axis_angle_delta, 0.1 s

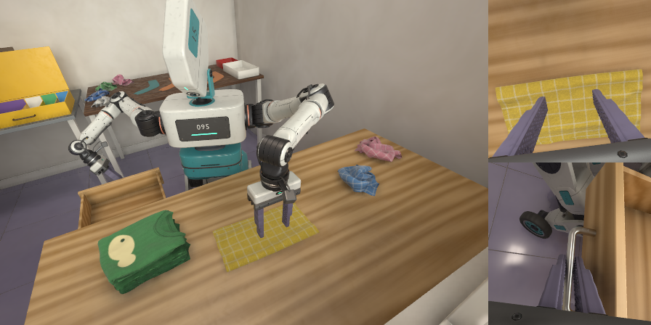R 62 -445 712, 4 55 -84, 89 35 27, 14. L 538 219 900, 0 0 -100, 37 -93 0, 71. Base. Camera 977 151 1450, -81 0 -59, 4 100 -6

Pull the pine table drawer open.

right position: 0.1 -0.1 0.0; rotation: 0.30 0.29 -0.91 1.1; gripper: 2.5
left position: 0.0 0.0 0.0
base: 0.0 0.0 0.0
